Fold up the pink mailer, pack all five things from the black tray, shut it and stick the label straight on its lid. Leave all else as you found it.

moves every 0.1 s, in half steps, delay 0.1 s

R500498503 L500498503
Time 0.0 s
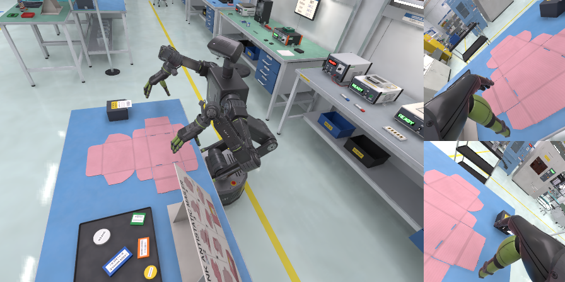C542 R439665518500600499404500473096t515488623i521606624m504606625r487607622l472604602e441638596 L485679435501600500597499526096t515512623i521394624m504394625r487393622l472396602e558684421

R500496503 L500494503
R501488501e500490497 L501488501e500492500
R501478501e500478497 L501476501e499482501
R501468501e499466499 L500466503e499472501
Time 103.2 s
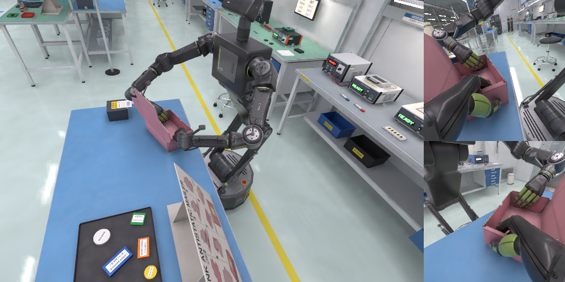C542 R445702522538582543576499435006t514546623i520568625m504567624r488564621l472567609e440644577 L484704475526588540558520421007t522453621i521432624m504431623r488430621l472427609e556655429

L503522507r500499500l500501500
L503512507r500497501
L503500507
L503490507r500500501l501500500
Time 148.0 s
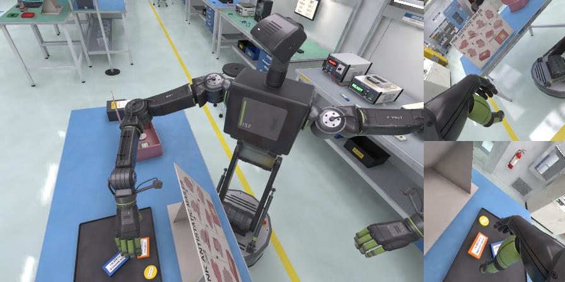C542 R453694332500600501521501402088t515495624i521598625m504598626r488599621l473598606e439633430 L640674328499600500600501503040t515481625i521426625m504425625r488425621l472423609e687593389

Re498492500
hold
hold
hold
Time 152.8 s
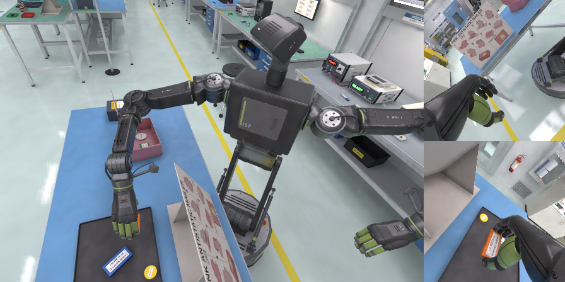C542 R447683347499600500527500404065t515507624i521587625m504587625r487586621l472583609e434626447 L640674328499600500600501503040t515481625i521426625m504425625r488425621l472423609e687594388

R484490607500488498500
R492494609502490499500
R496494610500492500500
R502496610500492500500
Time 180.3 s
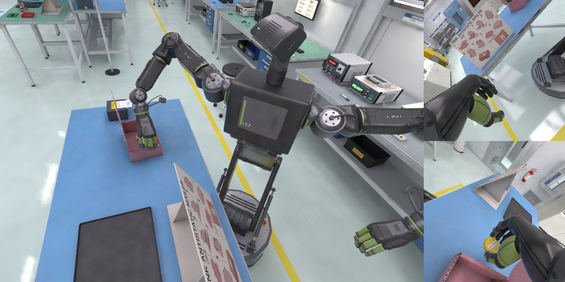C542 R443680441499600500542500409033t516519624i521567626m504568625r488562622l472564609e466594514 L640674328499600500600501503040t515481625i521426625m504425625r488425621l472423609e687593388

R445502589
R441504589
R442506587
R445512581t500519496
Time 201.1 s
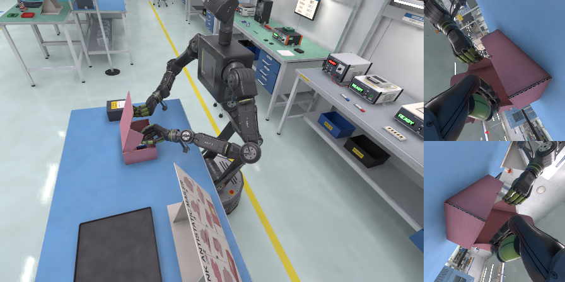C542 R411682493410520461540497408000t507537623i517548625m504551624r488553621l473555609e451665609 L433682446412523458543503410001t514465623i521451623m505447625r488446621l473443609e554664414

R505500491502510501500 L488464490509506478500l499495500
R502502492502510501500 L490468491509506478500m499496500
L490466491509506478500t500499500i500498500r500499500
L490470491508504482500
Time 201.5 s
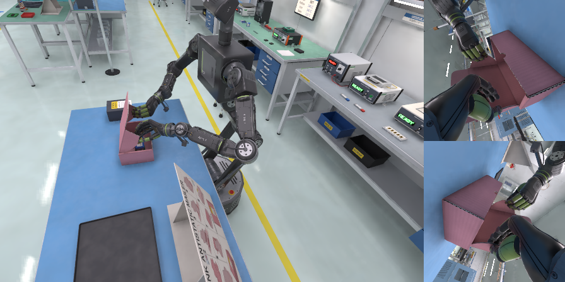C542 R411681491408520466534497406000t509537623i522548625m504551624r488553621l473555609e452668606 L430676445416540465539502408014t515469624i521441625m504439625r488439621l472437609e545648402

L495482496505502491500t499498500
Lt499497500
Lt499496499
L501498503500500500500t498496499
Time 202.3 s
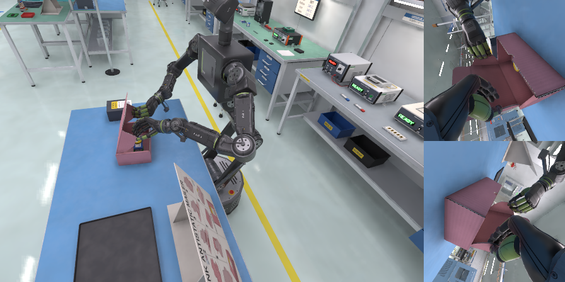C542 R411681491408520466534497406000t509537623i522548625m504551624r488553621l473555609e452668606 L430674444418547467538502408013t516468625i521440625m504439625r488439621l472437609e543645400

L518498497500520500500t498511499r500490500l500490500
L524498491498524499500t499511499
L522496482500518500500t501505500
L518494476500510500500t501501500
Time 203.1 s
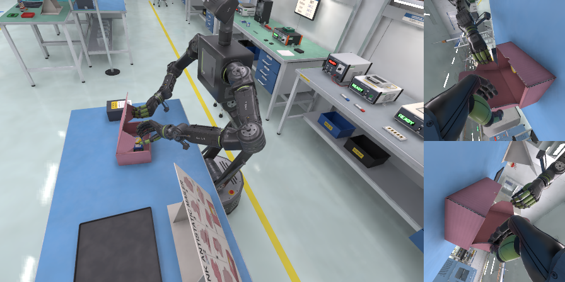C542 R411682491408520466534497406000t509537623i522548625m503551624r488553621l473555609e452668606 L435674439414547480523502403035t514478624i521429625m504429625r488428621l472426609e545625394

hold
L488498498t500495500i500504500m500505500r500505500l500505500
L473498494
L467498492t500495500m500505500r500505500l500505500
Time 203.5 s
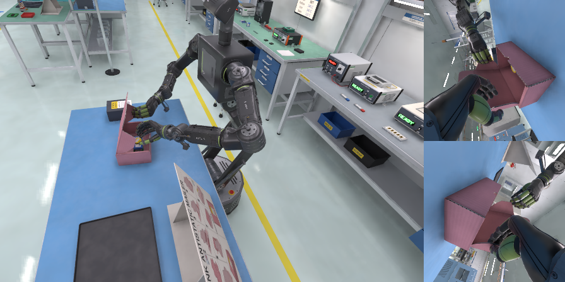C542 R412681491408521466534497406000t509537623i522548625m503551624r488553621l473555609e452668606 L433674438414547480523502403030t515476625i521431625m504431625r488431621l472429609e542623394

L467498492t500495500i500503500m500505500r500505500l500505500
L466498494t500495500i500503500m500505500r500505500l500505500
Rt508524490r500498499 L471498493t500495500i500503500m500505500r500505500l500505500
L482498497t500495500i500503500m500505500r500505500l500505500
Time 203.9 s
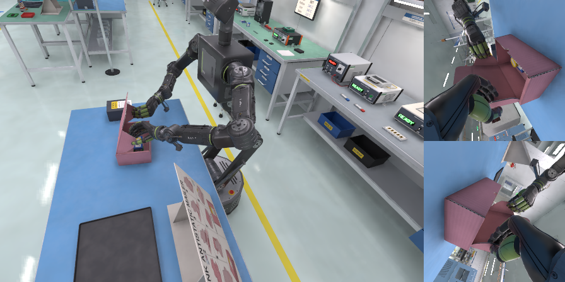C542 R412681491408521466534497406000t509537623i522548625m503551624r488553621l473555609e452668606 L425674436414547480523502403019t515470625i521435625m504437625r488437621l472435609e534619394

Lt500495500i500503500m500505500r500505500l500505500
Lt500495500i500503501m500505500r500505500l500505500
L501498503t500495500i500504501m500505500r500499500l500505500
L501498503t500495500i500505500m500505500l500505500
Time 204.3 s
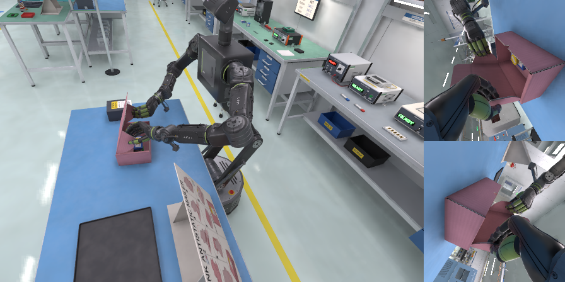C542 R412681491408521466534497406000t509537623i522548624m503551624r487553621l473555609e452668606 L424674436414547480523502403008t515464625i521438626m504443626r487442622l472441609e533619394

L501498503t500495500i500507500m500501500l500505500
L501498503t500500499i500507499
L501498504t500500499i500506500l501500500
Lt501492498i500503499m500503499r500501500l501501500
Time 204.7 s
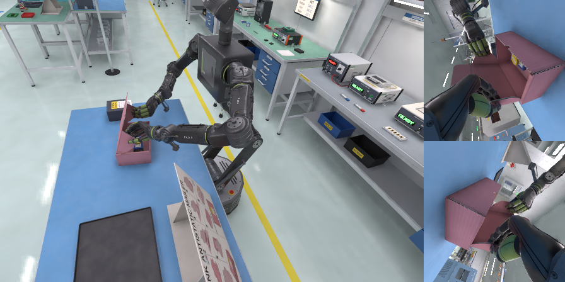C542 R412681491408521466534497406000t509537623i522548624m503551624r487553621l473555609e452668606 L424674436414547480523502403003t515463625i521446625m504444626r487439622l472446609e533620394

Lt502480494i499506497m501506498r500502499
Lt503471488i499511494m501508496r500504499l500502499
R499504504 Lt503470486i499513493m501509495l501503499
Ri498485493m501494497r501498499 Lt503472487i499514494m500510495
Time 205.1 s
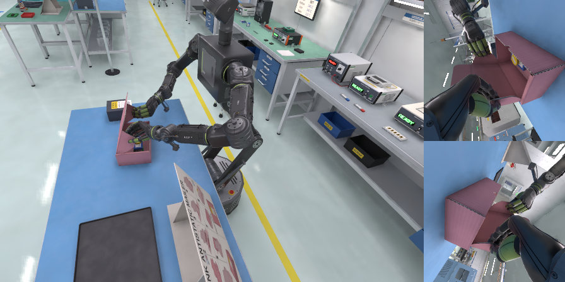C542 R412681491408521466534497406000t509537623i522548624m503551624r487553621l473555609e452668606 L424674436414547480523502403000t515459624i521447625m504445626r487442621l472446609e533620394

Lr500502499
R500502500 L501498503i499514494
R498498493 L500496506502498501500
R498494487502500501500 L502496513502496501500
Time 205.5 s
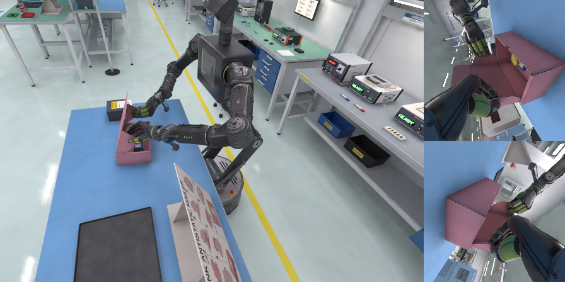C542 R412681491408521466534497406000t509537623i519548625m504551624r488553621l473555609e452668605 L424674437414547480523502403000t515459624i520447625m503445626r487443621l472447609e533622394

R495496488502498501500 L507498523502494501500
R492496491 L513498519500490500500e533592521
R490496497500496500500 L517500512498484499500e534588525
R489498501499494502500i500484492r500500501 L519502512500480500500e527574527
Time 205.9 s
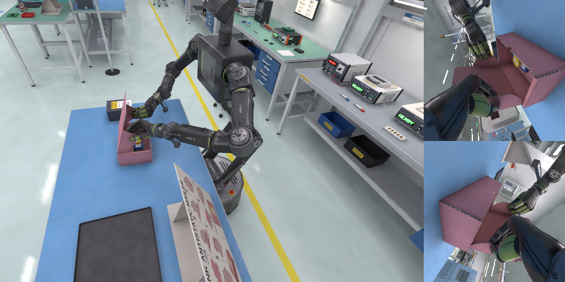C542 R410681488409521466535497406000t509537623i519549625m504550624r488552620l473555609e450668603 L425673439415547476528502404000t515458624i520446625m503446625r487444620l473448609e538634396

R489500503 L520504517500480500500
R491502503500496500500 L520506517499484502500
R497504503t506524490m501495497r500498499 L519510514498488506500
R503510503 L515516511495494509500
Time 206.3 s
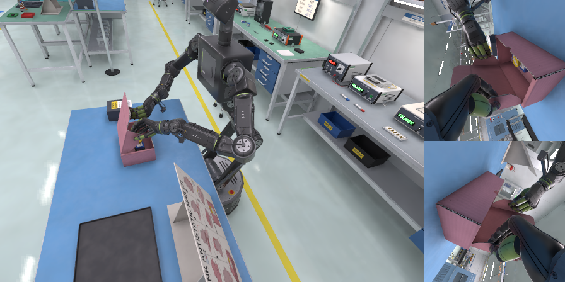C542 R408682488410521462538497408000t510537623i521549625m504550624r488552621l473555609e449666604 L429674441419546464542502409000t515458624i520446625m503446625r487444620l473448609e545650403

R506512502 L515520511494500513500
R508514502 L515524511494500513500
R508514502 L515524511494500513500
R508516502 L513526511494500513500
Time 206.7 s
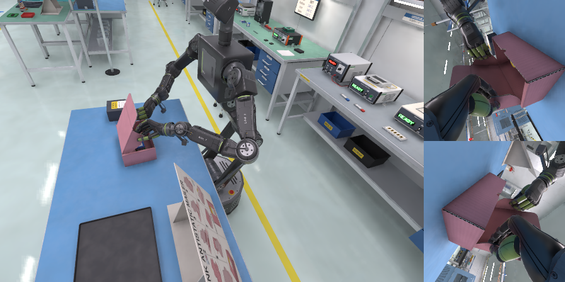C542 R409685489410521462538497408000t510537623i521549625m505550623r488551621l473555609e451668604 L432677443415536461543503410000t515458624i520446625m503446625r487444620l473448609e550657408

R507516504 L513528511494502513500
R505514504 L514528509494502513500
R504510501 L508522507495500509500
L505512506t503474487i500516492l499501500
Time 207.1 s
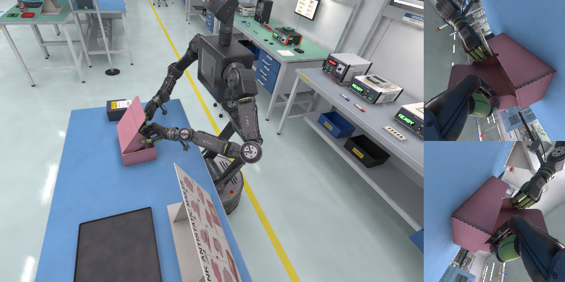C542 R410688489410521462538497408000t510537623i521549625m505550623r488551621l473555609e454670605 L434681443412525460542503409000t515458624i520446625m503446625r487444620l473448609e556663414

hold
hold
Li497515493m501507496
Rt503520492i499486493m500496498r500499500
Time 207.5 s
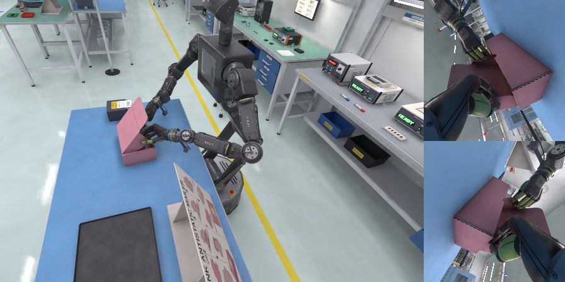C542 R410689489410521462538497408000t511537623i521549625m505550623r488551621l473555609e454670605 L434681443412524459543503410000t515459624i523447625m503447625r487444620l472448609e556664414

Rt501509497i499494497m500498499
Rt500499500i500501500m500501500r500501500l500501500 Ll501502499
Rt501497500i501503500m500503500r500503500l500503500
Rt500496500i501505500m500505500r500504500l500505500
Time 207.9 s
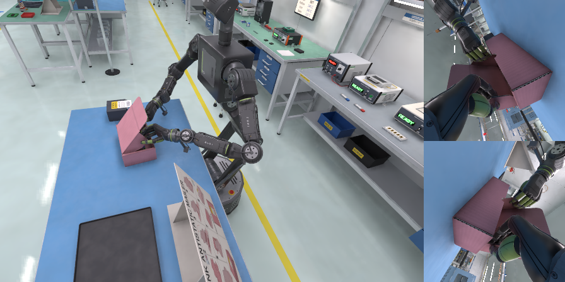C542 R410689489410521462538497408000t510535624i520550625m505551623r488552621l473556609e454670605 L434681443412524459543503410000t514458624i520446625m503447625r487444620l472448609e556664414

Rt502487500i501517501m500513501r500510500l500510500
Rt503481500i500518501m500518502r500515500l499515501
Rt504488501i500517501m500517502r500518501
Rt502496501i500511500m500511501l500511500
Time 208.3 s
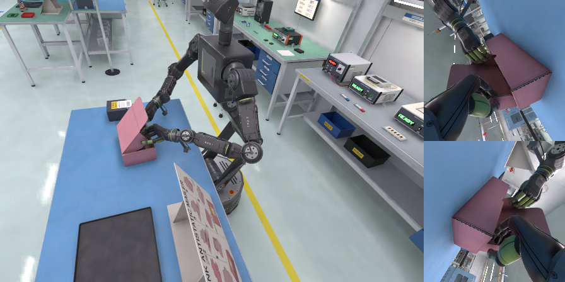C542 R410689489410521462538497408031t513520624i521566626m504566625r488565621l472569609e454670605 L434681443412524459543503410000t514458624i520446625m503447625r487444620l472448609e556664414

Rr500507500
Rt501501500
hold
hold
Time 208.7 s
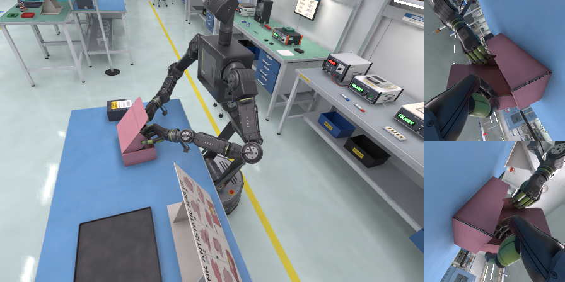C542 R410689489410521462538497408040t515519624i521574625m504574625r488575621l472577609e454670605 L434681443412524459543503410000t514458624i520446625m503447625r487444620l472448609e556664414

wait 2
R501494503 Lm501507498l502502500
R501490503
R515486507
R533480515
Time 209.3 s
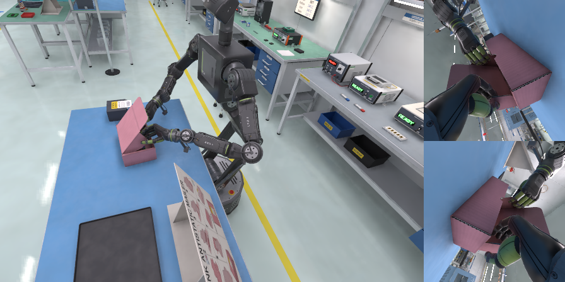C542 R411687490410521462538497408040t515519624i521574625m504574625r488575621l472577609e454669605 L434681443412524459543503410000t514459624i520446625m503447626r487444620l473448609e556664414

R546476521
R550474522
R543470530502502494500
R534470540503504484500
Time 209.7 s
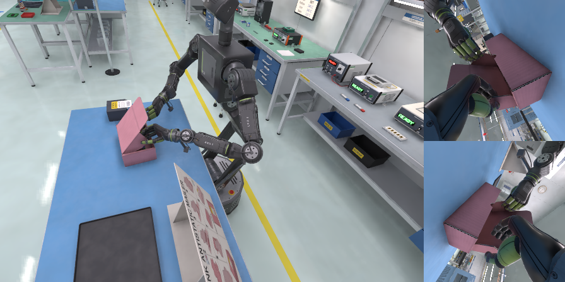C542 R421682495410523463538497407040t515519624i521574625m504574625r488575621l472577609e456667611 L434681443412524459543503410000t514458624i520446625m503447626r487444620l473448609e556664414

R512470548503506476500
R496474553506508468500
R488476553507510464500
R486476550507512464500
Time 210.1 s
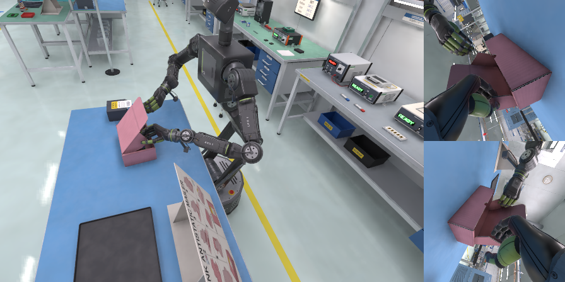C542 R422677506416544469532493405040t515519624i521574625m504574625r488575621l472577609e451656619 L434681444412524459543502410000t514459624i520446625m503447626r487444620l473449609e556664414

R484472543505512464500
R483466533505514464500
R483462520503516465500
R484460512500516466500
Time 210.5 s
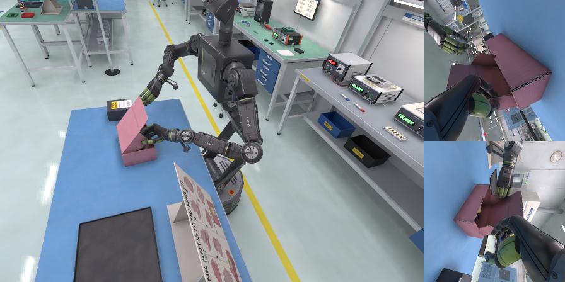C542 R419671514428566478519489402040t515519624i521574625m504574625r488575621l472577609e445644623 L434681444412524459543502410000t514459624i520446625m503447626r487444620l473449609e556664414

R489456503498518466500
R496452499498520466500e466476475 Lt504474488i500515494m501507496l501503499
R504448495498520468500
R508448494497520470500
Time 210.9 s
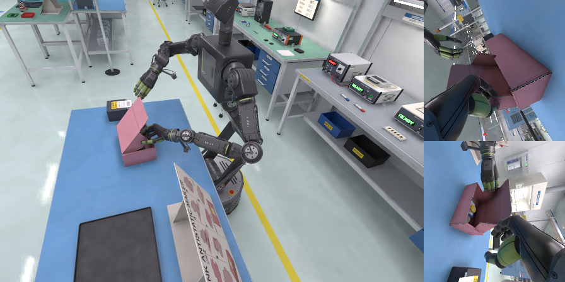C542 R418661514444582486502485401040t515519624i521574625m504574625r488575621l472577609e438639619 L434681444412524459543503410000t514459624i523446625m503447625r487444620l473449609e556664414

R507450492497520470500
R502452488498520468500 L501504503
R498454480498522468500
R498456474499524470500
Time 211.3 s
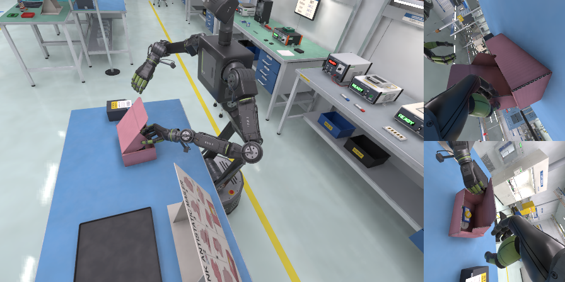C542 R419652511463593491483484403040t515519624i521574625m504574625r488575621l472577609e431637610 L434681444412524459543503410000t515459624i523446625m503447625r487444620l473449609e556664414

R503462463498526472500
R507470450498526474500
R511482432499528477500
R514490414500530481500
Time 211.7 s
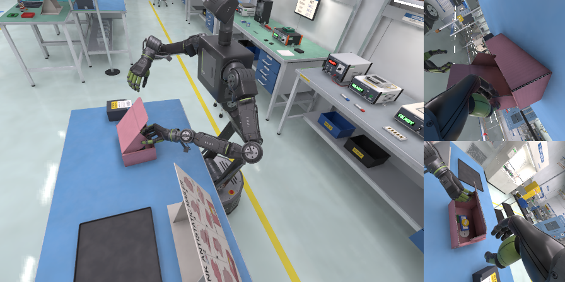C542 R421646500482598496461489409040t515519624i521574625m504574625r488575621l472577609e423637590 L434681444412524459543502410000t515459624i523446625m503447625r487444620l473449609e556664414

R519496407501530484500
R522500404501530484500
R524506409498528485500
R527512420500526487500 Lt504473487m501506497l502503499
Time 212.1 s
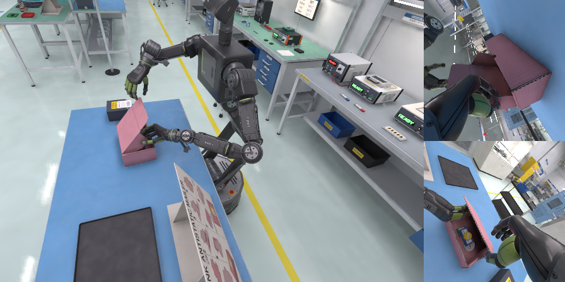C542 R426646480495600499440496420040t515519624i521574625m504574625r488575621l472577609e421636564 L434681444412524459543503410000t515459624i523447625m503447625r487444620l473449609e556664415

R531522455500518492500
R537530491499508496500
R534532513
R526526517
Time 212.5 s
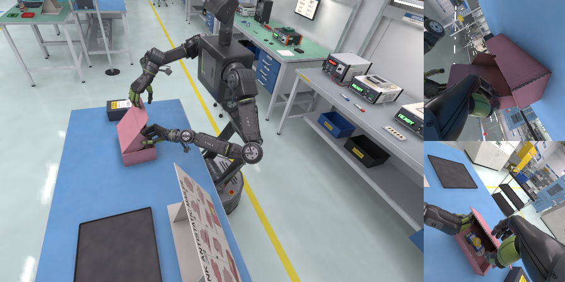C542 R433652474499600499434499425040t515519624i521575625m504574625r488575621l472577609e423640557 L434682444412524459543502410000t515459624i523446625m504447625r487444620l474449609e556664415

R517514512
hold
Ri500497500
hold
Lt503477490i497513494m501505498l500502499
